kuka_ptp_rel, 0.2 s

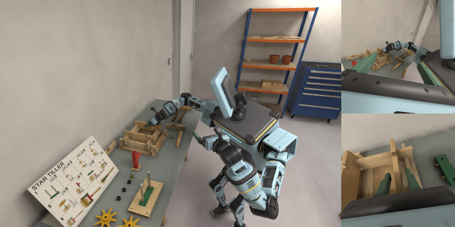R joints -45 94 76 117 -138 81 83, 510 -572 117, 50 -57 -66, -75 -66 0, 40. L joints 100 28 -23 102 -56 72 -26, 453 69 407, -18 -98 -7, -98 19 -3, 110. Torso joints 341. Base. Camera 977 642 927, -43 -76 -48, -87 50 -1

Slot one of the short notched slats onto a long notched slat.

R: PTP_REL {A1 1.61, A2 0.03, A3 0.81, A4 -0.03, A5 1.40, A6 1.43, A7 -1.58}
